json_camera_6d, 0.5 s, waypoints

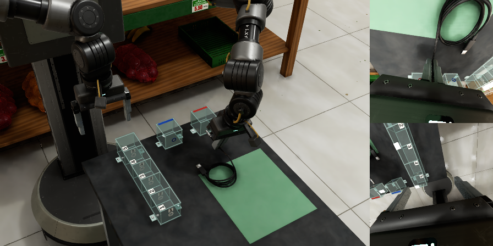R -203 -2 1061, -1 73 68, -90 29 -32, 110. L 96 63 1219, -29 58 76, -87 18 -46, 3. Camera 909, 1 -73 -68
{"right": {"position": [-0.203, -0.002, 1.061], "rotation": [0.434, 0.616, -0.658, -0.901, 0.289, -0.324], "gripper": 0.110}, "left": {"position": [0.096, 0.063, 1.219], "rotation": [0.405, 0.796, -0.451, -0.869, 0.181, -0.461], "gripper": 0.003}}

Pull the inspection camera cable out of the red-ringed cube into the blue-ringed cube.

{"right": {"position": [-0.203, -0.003, 1.061], "rotation": [0.434, 0.616, -0.658, -0.901, 0.289, -0.324], "gripper": 0.110}, "left": {"position": [0.004, 0.091, 1.187], "rotation": [0.421, 0.788, -0.450, -0.860, 0.189, -0.474], "gripper": 0.000}}
